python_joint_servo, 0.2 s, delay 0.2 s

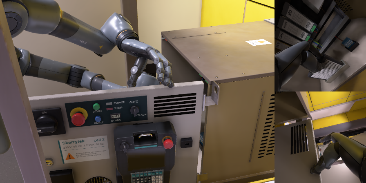R joints 148 44 -133 110 93 -106 93, 537 -230 1127, -21 -70 -69, 70 -60 39, 96, tips 17 -10 122, 29 106 123, 6 107 125, -18 107 121. L joints 57 24 -56 79 6 -74 54, 737 53 853, 31 27 -91, -95 9 -29, 8, tips 17 -29 124, 24 -54 125, 6 -54 124, -13 -55 121. Torso joints 530. Camera 395 -837 1456, 16 86 -48, 98 -21 -5
right.servo_j([2.588, 0.772, -2.322, 1.914, 1.625, -1.846, 1.622])
right.gripper.move(0.096)
right.move_thumb(0.017, -0.010, 0.122)
right.move_index(0.029, 0.106, 0.123)
right.move_middle(0.006, 0.107, 0.125)
right.move_ring(-0.018, 0.107, 0.121)
left.servo_j([0.997, 0.426, -0.971, 1.374, 0.110, -1.288, 0.948])
left.gripper.move(0.008)
left.move_thumb(0.017, -0.029, 0.124)
left.move_index(0.024, -0.054, 0.125)
left.move_middle(0.006, -0.054, 0.124)
left.move_ring(-0.013, -0.055, 0.121)
torso.move(0.530)

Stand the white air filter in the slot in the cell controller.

right.servo_j([2.589, 0.774, -2.323, 1.917, 1.623, -1.845, 1.622])
right.move_thumb(0.017, -0.008, 0.122)
right.move_index(0.029, 0.106, 0.124)
left.servo_j([0.999, 0.415, -0.974, 1.351, 0.118, -1.281, 0.943])
left.gripper.move(0.000)
left.move_thumb(0.023, -0.061, 0.111)
left.move_index(0.022, -0.032, 0.114)
left.move_middle(0.006, -0.047, 0.121)
left.move_ring(-0.013, -0.053, 0.121)
